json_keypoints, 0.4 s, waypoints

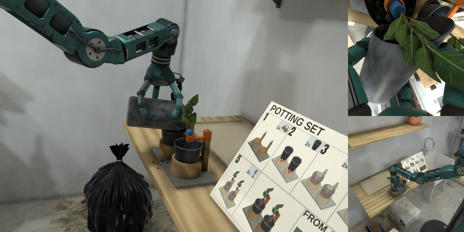R 577 -26 1051, -31 -35 -89, -47 -75 46, 102, tips 0 -74 150, 47 27 153, -44 25 153. Base. Camera -69 -717 1367, 68 66 -32, 71 -70 7
{"arm": {"points": [614.1, 15.5, 1157.4, 606.3, 19.6, 1022.9, 548.2, -72.4, 1079.3], "thumb": [0.0, -74.0, 150.2], "index": [46.5, 26.9, 152.8], "middle": [-44.1, 25.5, 153.3]}, "base": [0.0, 0.0, 0.000]}

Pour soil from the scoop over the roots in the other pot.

{"arm": {"points": [599.3, 25.4, 1154.8, 598.9, 16.7, 1023.6, 544.1, -61.5, 1073.0], "thumb": [0.0, -47.4, 152.2], "index": [33.8, 19.2, 151.2], "middle": [-33.8, 19.1, 151.3]}}
